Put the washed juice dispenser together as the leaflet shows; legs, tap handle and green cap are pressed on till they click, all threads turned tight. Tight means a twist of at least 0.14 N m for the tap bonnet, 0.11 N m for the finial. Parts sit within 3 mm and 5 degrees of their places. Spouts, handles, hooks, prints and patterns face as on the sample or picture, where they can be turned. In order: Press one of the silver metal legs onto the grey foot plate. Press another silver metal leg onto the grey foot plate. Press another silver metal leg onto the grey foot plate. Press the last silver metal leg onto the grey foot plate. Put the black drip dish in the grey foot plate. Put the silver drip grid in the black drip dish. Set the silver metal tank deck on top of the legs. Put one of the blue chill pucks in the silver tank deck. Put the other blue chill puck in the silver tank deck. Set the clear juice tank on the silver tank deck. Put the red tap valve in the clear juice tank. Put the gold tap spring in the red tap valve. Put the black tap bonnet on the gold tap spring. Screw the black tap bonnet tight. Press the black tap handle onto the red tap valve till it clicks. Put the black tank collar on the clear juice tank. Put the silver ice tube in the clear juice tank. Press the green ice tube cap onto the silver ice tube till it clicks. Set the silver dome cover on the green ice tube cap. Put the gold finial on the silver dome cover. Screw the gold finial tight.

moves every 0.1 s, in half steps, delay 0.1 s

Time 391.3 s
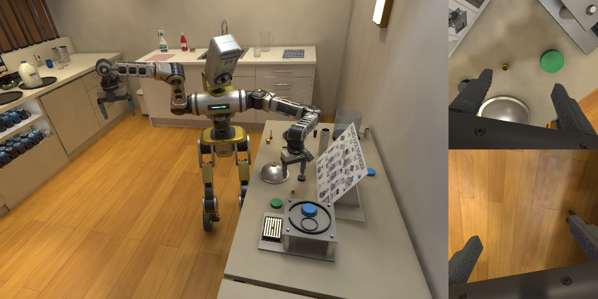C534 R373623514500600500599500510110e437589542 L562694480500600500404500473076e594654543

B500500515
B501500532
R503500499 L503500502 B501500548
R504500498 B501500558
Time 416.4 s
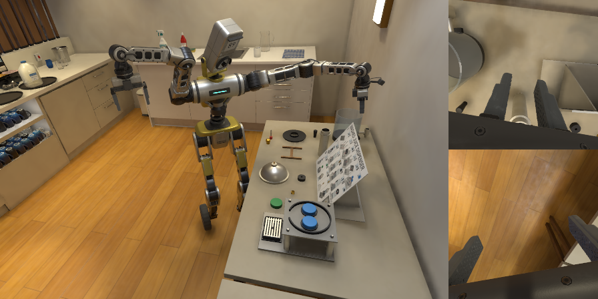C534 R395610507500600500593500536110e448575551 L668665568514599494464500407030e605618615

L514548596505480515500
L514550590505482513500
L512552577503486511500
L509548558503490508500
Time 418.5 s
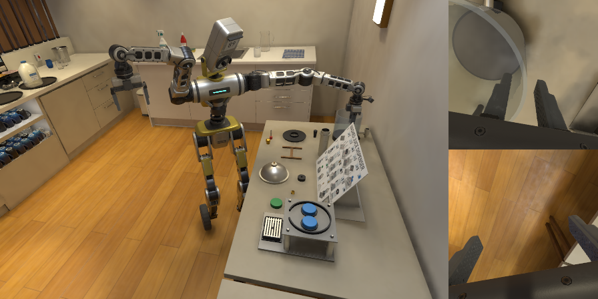C534 R395610507500600500593500536110e448575551 L672700596500600501482501402030e606632624

L500516500
L500506500
hold
hold
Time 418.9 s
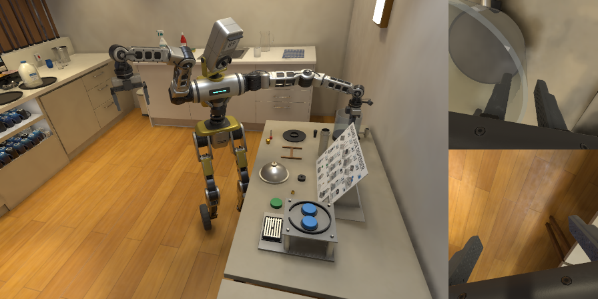C534 R395610507500600500593500536110e448575551 L672703596500600500482500402030e606633622

L500500500499500501470
hold
hold
hold
hold
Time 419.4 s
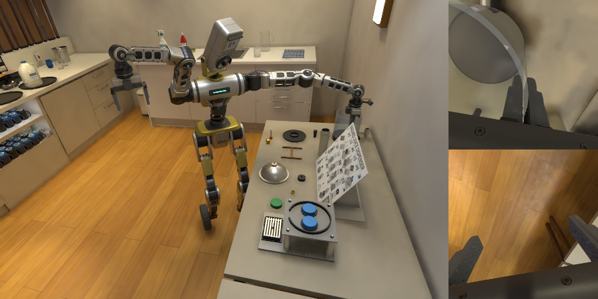C534 R395610507500600500593500536110e448575551 L672703596500600500482500402004e606634622

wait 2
Le500506508
Le500510511
Le500514511
Le499516513
Le499516513
Le499516513
Le499516513
Le499516513
Le499516513
Le499516513
Le499516513
Le499516513
Le499516513
Le499516513
Le499516513
Le499516513
Le499516513
Le499516513
Le499516513
Re500502500 L500496500e492590514
L500486500e491586516
L502466510501498499500e492572523
L505434530501494499500
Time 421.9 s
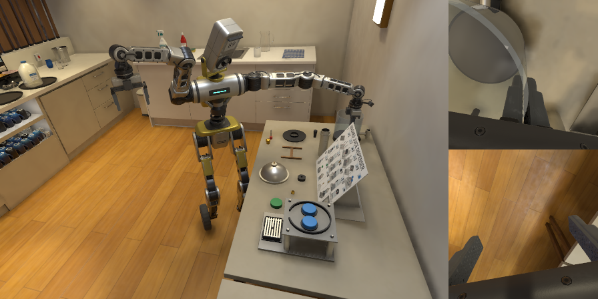C534 R395610508500600500593500536110e448575551 L671703592499600500478500402004e606637621

L506398544500496497500
L502356554501504496500
L489324553501514493500
L466322545501524493500
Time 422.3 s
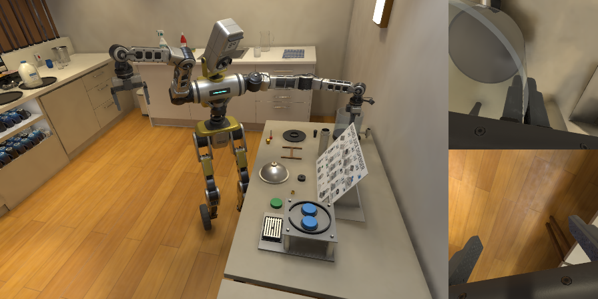C534 R395610507500600500593500536110e448575551 L669696593497600500475499403004e606640625

L443362531500532494500
L423412515499538499500
L411434512500540500500
L400446513503544500500
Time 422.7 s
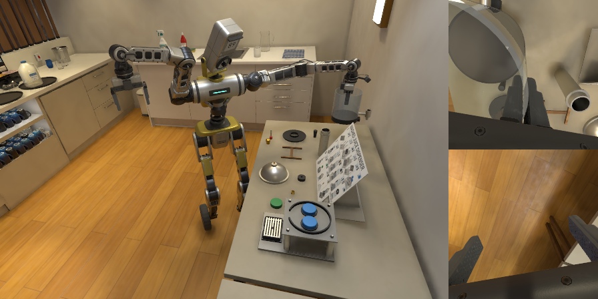C534 R395610507500600500593500536110e448575551 L659666600500600499454499411004e602623644

L398458509501546499500
L401468500500546500500
L408476490500546500500
L412480483500548500500
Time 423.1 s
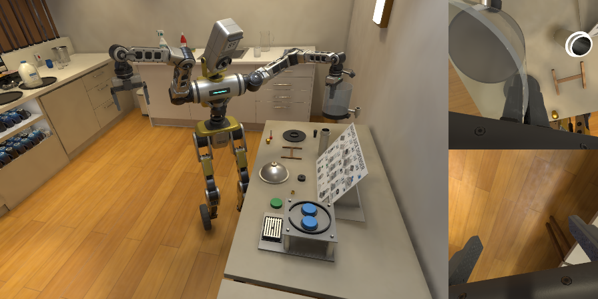C534 R395610507500600500593500536110e448575551 L637658602500600500427500432004e593611658

L416484476500548500500
L423486468499548499500
L428488462499548499500
L432490458499546499500e517518485
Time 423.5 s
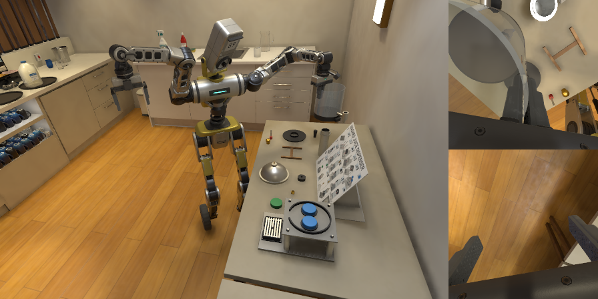C534 R395610507500600500593500536110e448575551 L619655597499600500407500463004e590610662

L439492454499546499500
L446490449499546499500e524512465
L449492446500546497500e523500458
L455492443500548497500e525502450
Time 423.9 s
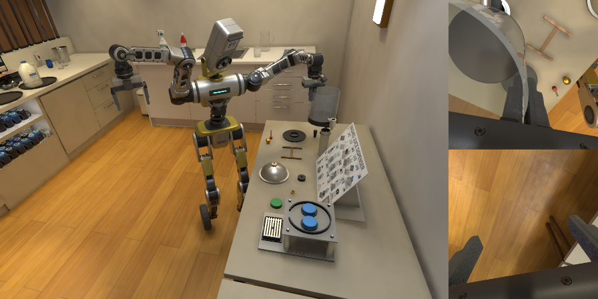C534 R395610507500600500593500536110e448575551 L605653587499600500400499498004e595613657

L460490443499546499500e525506447
L469490446497540497500e521504446
L474490448497536497500e511484453
L476488444497538497500e495444456
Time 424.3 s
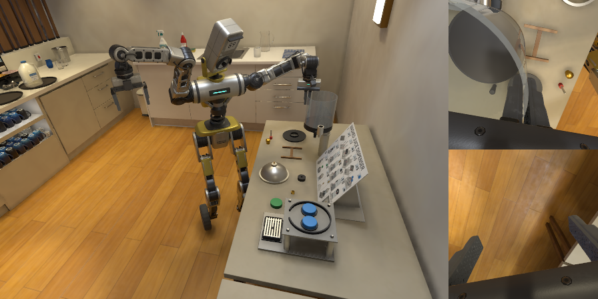C534 R395610507500600500593500536110e448575551 L597653575499600501405499532004e600614645

L475486433497542497500e484422450
L477484426497546497500e483428437
L479484420497546497500e481438433
L482484417496546496500e477446426
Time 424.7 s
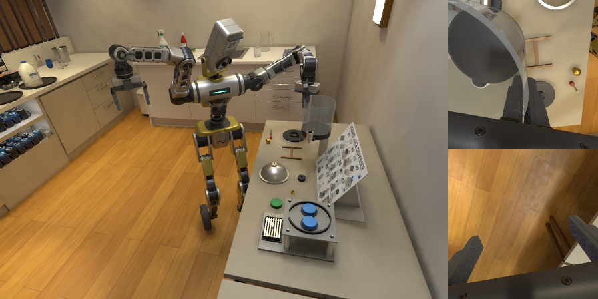C534 R395610507500600500593500536110e448575551 L591651562498600502421498561004e599601632

L486482413494546497500
L487480408494544497500
L490480405494540497500e478482416
L491482417494532497500
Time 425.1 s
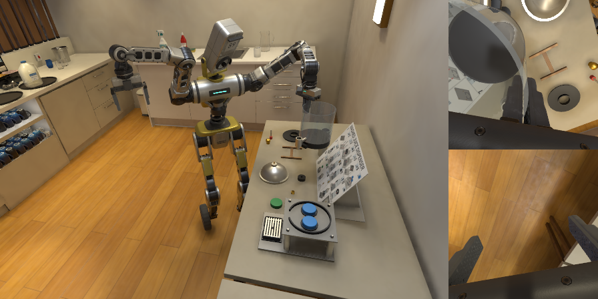C534 R395610507500600500593500536110e448575551 L588649543499600502447498585004e594592614

L492484432496524499500
L493484452494514497500
L489488471494508497500
L494492486
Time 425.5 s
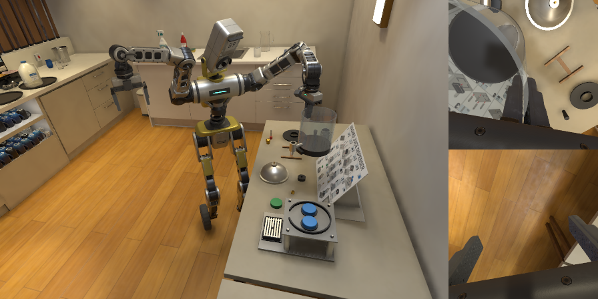C534 R395610507500600500593500536110e448575551 L586648528499600502465498593004e589591600

hold
hold
hold
L500494500496500499500
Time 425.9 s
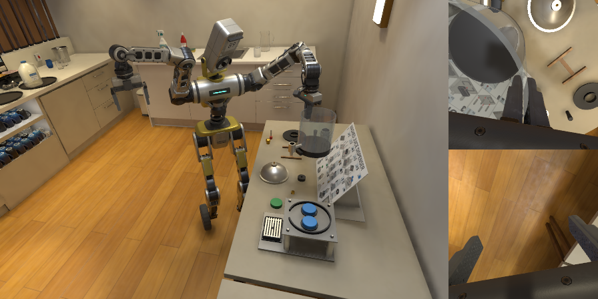C534 R395610507500600500593500536110e448575551 L585647527500600501466499594004e588590598

B500500495
B500500484
B500500470
R496500502 L497494497 B500500457
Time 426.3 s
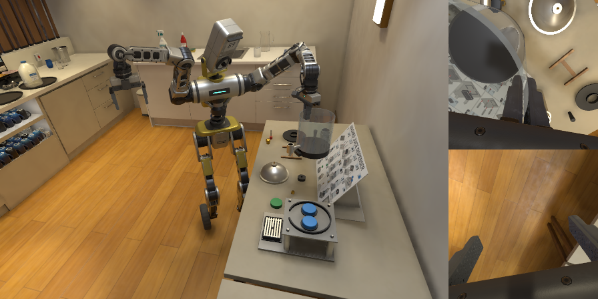C534 R391610510500600500594500533110e447575552 L582647523500600500469499595004e588590596

L495494496 B500500447
B500500438
L498496499496500499500 B500500432
B500500428
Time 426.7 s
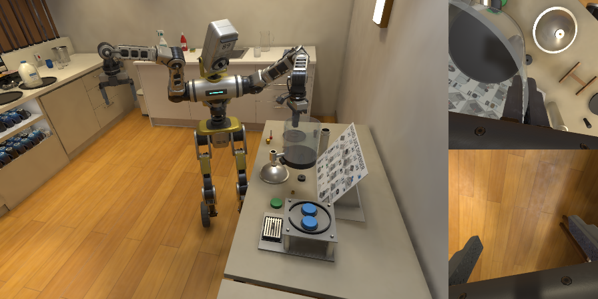C534 R374610526500600500599500516110e437575557 L564647506500600501486499599004e583590579

R498500503 B500500426
B500500427
B500500431
R500500500 B500500437
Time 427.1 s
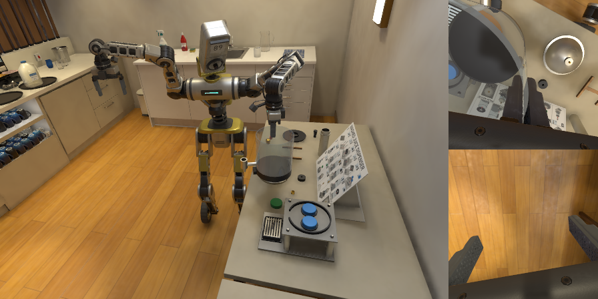C534 R355610551500600500600500494110e424575567 L536647489500600500508500600004e571590556

B500500446
B500500456
B500500468
R502500500 L502494500 B500500481
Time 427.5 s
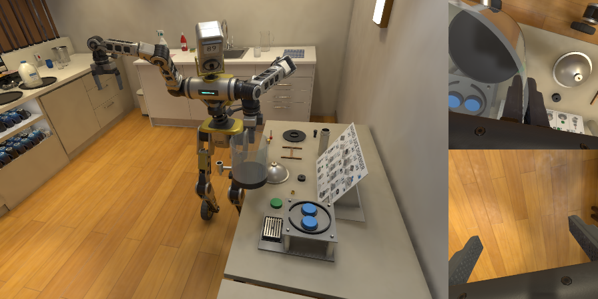C534 R346610571500600500598500478110e415575577 L515647481500600500524500597004e559590540

R502500498 B501500494
L504496501 B507500500
B516500501
B525500500
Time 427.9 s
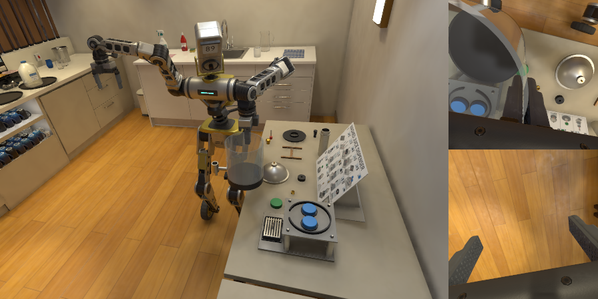C534 R345609572500600500597500476110e414575578 L512647479500600500526500597004e556590537

B534500500
B543500500
B551500500
B557500500
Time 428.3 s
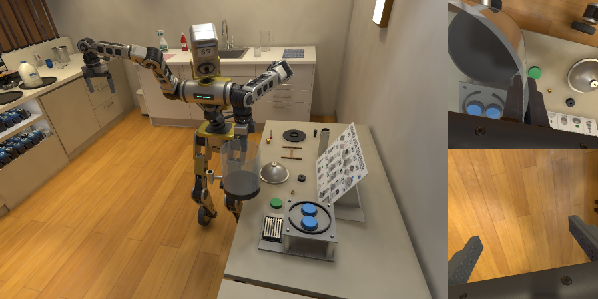C534 R339610556500600500597500476110e409575564 L507647464500600500526500597004e551590523

B561500500
B564500500
B566500501
B567500501
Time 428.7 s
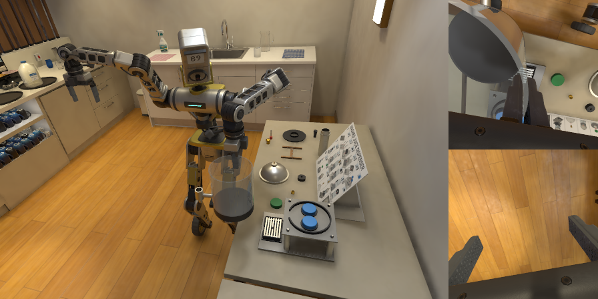C534 R330610530500600500597500476110e400575539 L498647437500600500526500597004e543590498

B567500500
B565500500
B561500500
B556500500
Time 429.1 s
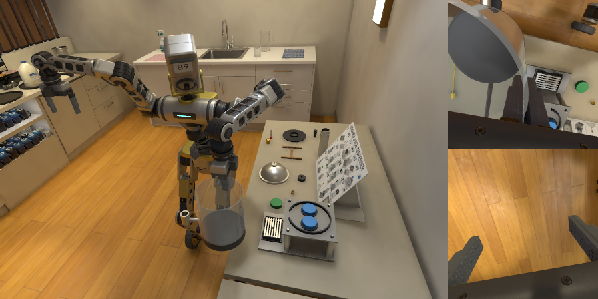C534 R321610502500600500597500476110e391575511 L488647410500600500525500597004e533590471

B551500500
B544500501
B535500501
B526500500
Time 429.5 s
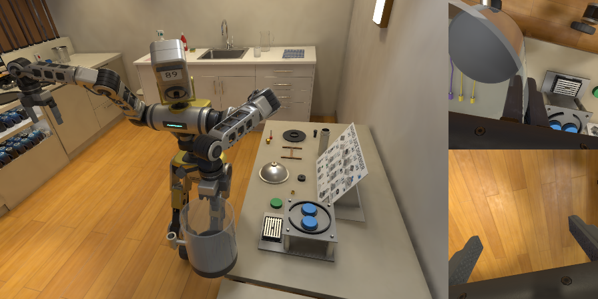C534 R314610481500600500597500477110e383575489 L481647389500600500525500597004e526590449

B517500500
B508500500
B502500503
B499500510
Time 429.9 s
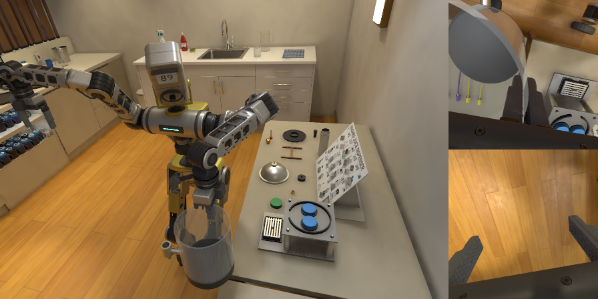C534 R312610475500600500597500477110e381575481 L479647383500600500525500597004e523590441

B499500520
R500500498 B500500529
L502496500 B501500537
B501500545
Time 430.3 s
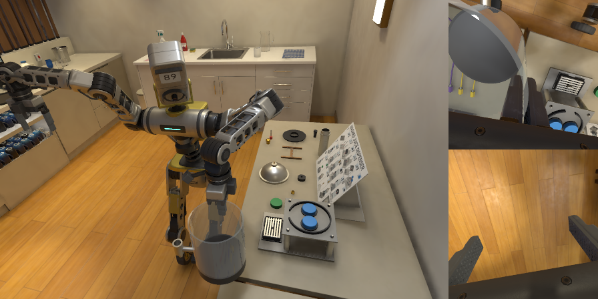C534 R315610467500600500599500483110e383575478 L489647387500600500519500598004e527590446

R502500500 B500500553
B500500559
L502496501 B500500564
B500500569
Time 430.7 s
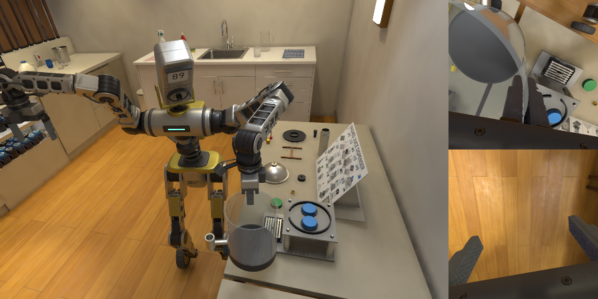C534 R327610446500600500600500500110e391575469 L511647397500600500502500600004e539590461

R500500500 B500500574
L500494500 B500500577
B500500579
B500500580
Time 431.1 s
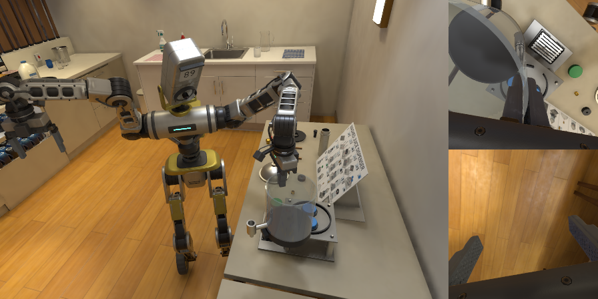C534 R347610422500600500597500523110e404576460 L538647416500600500479500598004e550590484

B500500580
B500500579
L499496501497500500500 B500500578
B500500575
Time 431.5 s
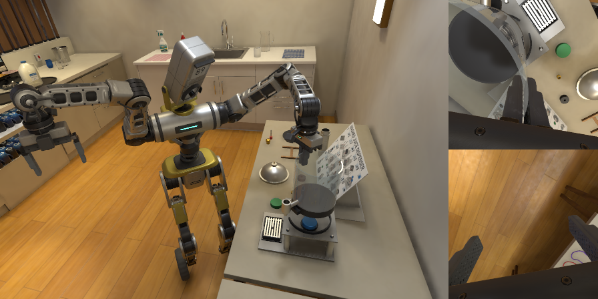C534 R375610402500600500589500546110e420576452 L561647443500600500456500590004e556590512

B500500571
L499494498 B500500566
B500500560
B500500554
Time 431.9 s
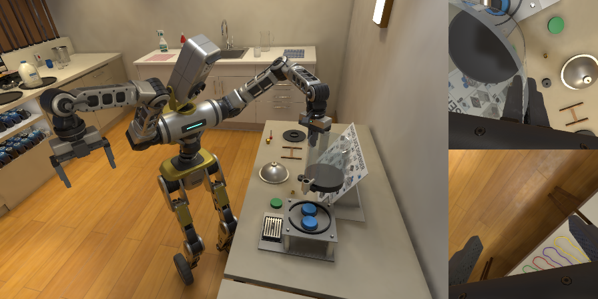C534 R402610391500600500577500564110e436576449 L575647471500600500437500578004e556590537

L499496498497500499500 B500500547
B500500539
R496500500 L498494496 B500500530
B500500522
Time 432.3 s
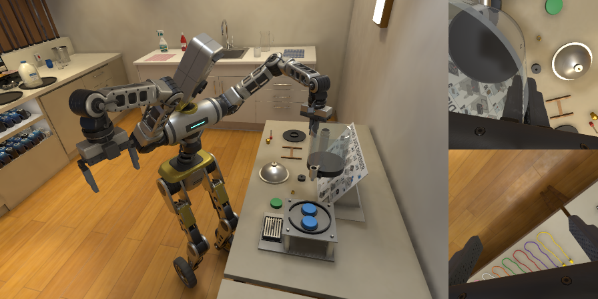C534 R420610387500600500568500574110e447576450 L581647489499600500427500569004e552590554

B500500513
R496500501 L499496498 B500500505
hold
hold
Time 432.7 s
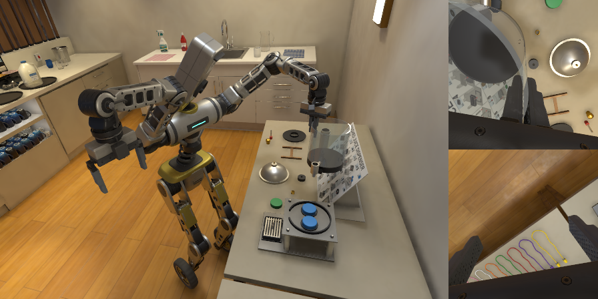C534 R424610386500600500565500576110e450575450 L582647494499600500425500566004e551590559

hold
R500498500
hold
hold
hold
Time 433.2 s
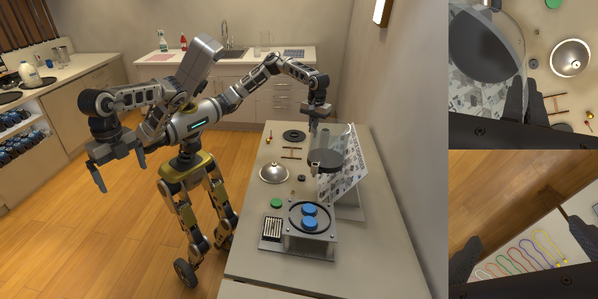C534 R424610386500600500565500576110e450575450 L582647493499600500425500566004e551590558

B500500494
B500500479
B500500461
R496500499 L496494495 B500500448
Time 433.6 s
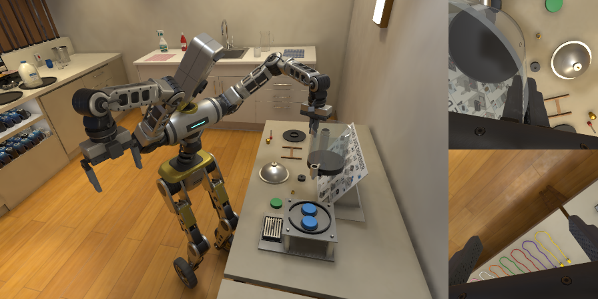C534 R418609387500600500568500573110e448575450 L581647488499600500428499569004e552590556

R496500500 B500500443
R496500502 B500500446
R498500501 B500500457
B500500475
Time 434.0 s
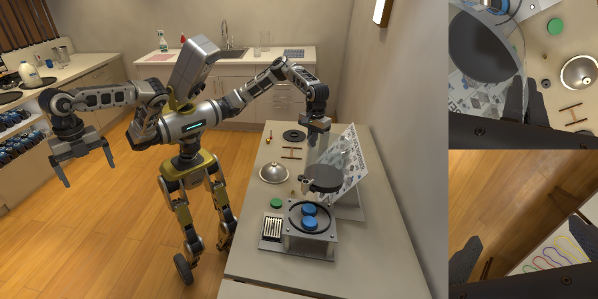C534 R396610392500600500579500561110e436575449 L573647465499600500441500580004e555590537

hold
R503500501 L503496505
R503500501 L502496503
hold
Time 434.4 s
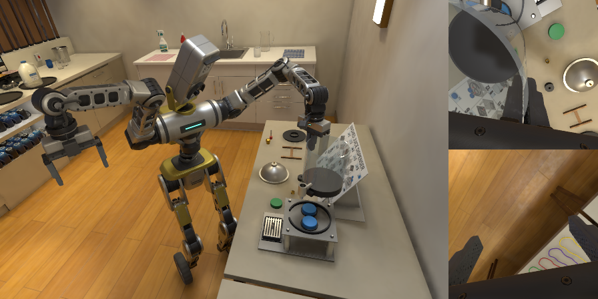C534 R393610394500600500581500559110e433575450 L571647462499600500443500582004e556590532

hold
hold
hold
L499498494497504499500
L499502487497508499500
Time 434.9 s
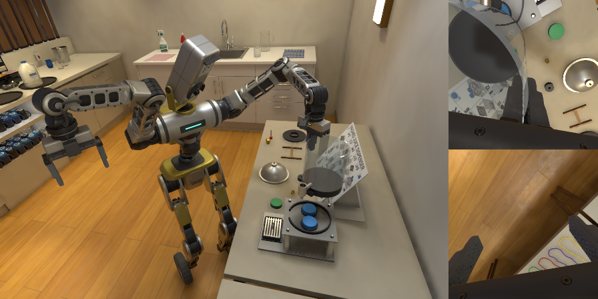C534 R393610394500600500581500559110e433575450 L571647462499600500443500582004e556590532

L499508479496516498500
L500512477496524498500
L500516474498532497500
L501518471498538497500
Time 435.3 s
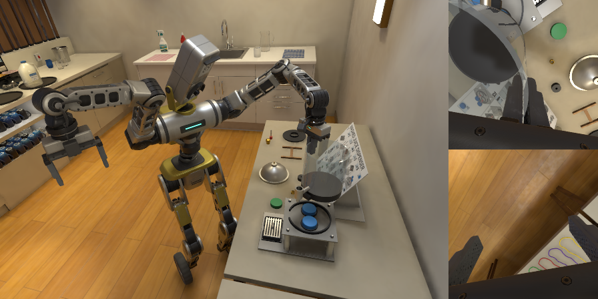C534 R393610394500600500581500559110e433575450 L571650458499600500453500588004e556591529

L499518472497540499500
L499516475497540499500
L501518476496542498500
L501520476496542498500
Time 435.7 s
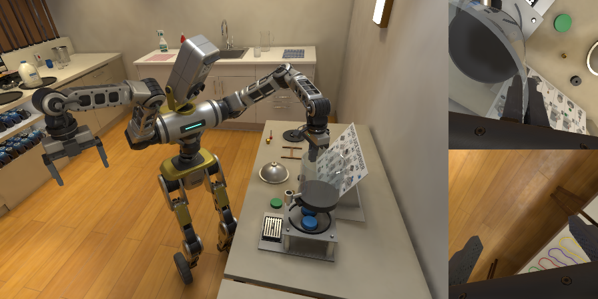C534 R393610394500600500581500559110e433575450 L571655452500600501482499598004e557594522

L501520478497538499500
L497520480496534500500
L498520485496528500500
L499520491498522501500
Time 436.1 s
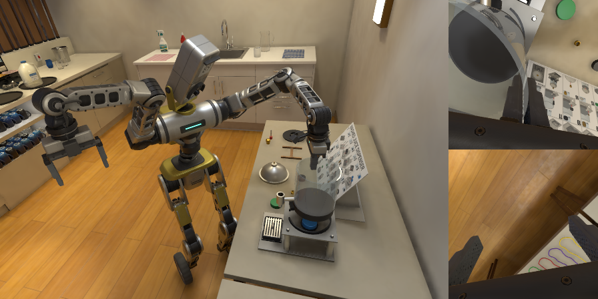C534 R393610393500600500581500559110e433575450 L571660447500600500512500599004e557597518

L501516494498514501500
L500510496496508500500
hold
L498498501497502502500
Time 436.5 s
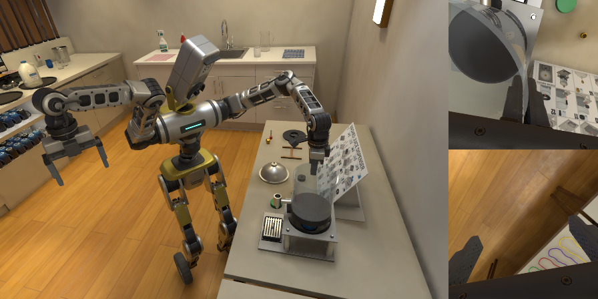C534 R393610393500600500581500559110e433575450 L571665446501600500524500597004e558599516

hold
hold
L500498500495502503500
L503502501492504502500
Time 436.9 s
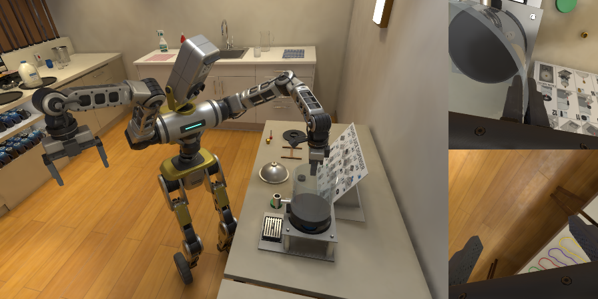C534 R393610394500600500581500559110e433575450 L571665446500600500525500597004e558600516

L507510503489506502500
L508516505488508503500
L503516505492506502500
L501510502496504500500
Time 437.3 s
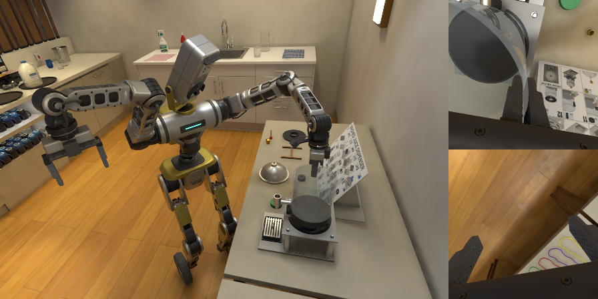C534 R393610394500600500581500559110e433575450 L573668447499600495529506595004e560601520

L500508500
L500508500
L501506506
L501500509
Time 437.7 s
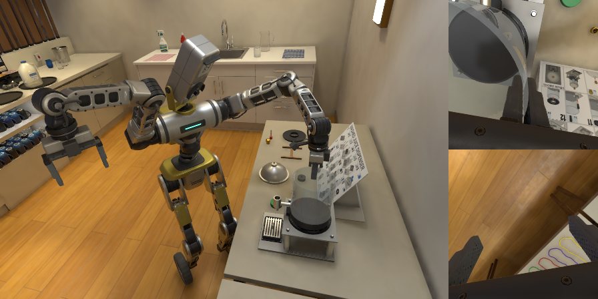C534 R393610394500600500581500559110e433575450 L573671447499600494531506595004e561602520

L498496501501500502500
L498496492509500499500
L495500489509500499500
L495502491504500500500
